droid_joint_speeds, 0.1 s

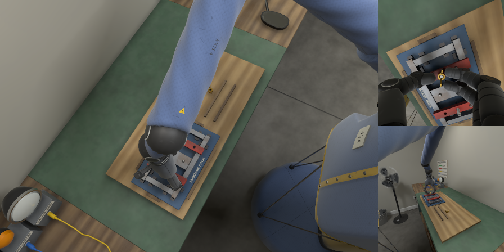R joints 125 1 -121 106 -51 25 -128, 653 158 60, 1 1 -100, 79 -61 0, 17, tips 0 -22 159, 15 17 160, -15 17 160. Torso joints 544. Base. Camera 470 322 992, 16 -33 -93, -95 -32 -5

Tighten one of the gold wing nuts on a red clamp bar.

[0.03, -0.06, -0.01, -0.08, -0.07, 0.14, -0.04, 0.66, 0.000, -0.043, 0.061, 0.000, 0.085, 0.089, 0.000, 0.077, 0.089, 0.000, 0.000, 0.000, 0.00]
